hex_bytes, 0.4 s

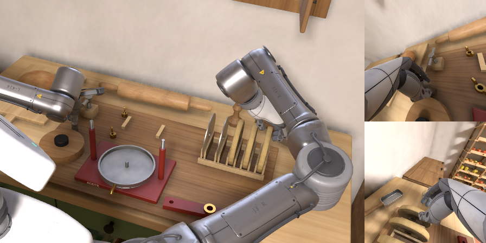R 301 748 937, 11 93 35, 95 0 -31, 23, tips 15 31 134, 25 70 135, 7 70 136, -11 71 131. L -276 863 1071, 0 100 0, 35 0 -94, 15, tips 16 -35 134, 25 -67 135, 6 -65 135, -11 -61 131. Base. Camera 929, 5 62 78, 100 -7 0

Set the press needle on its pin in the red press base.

800800800800800800C82800800800800800800800800800800800800805801751800800800FFF7FF7B97E88018257F480080F7EC800800800800800800
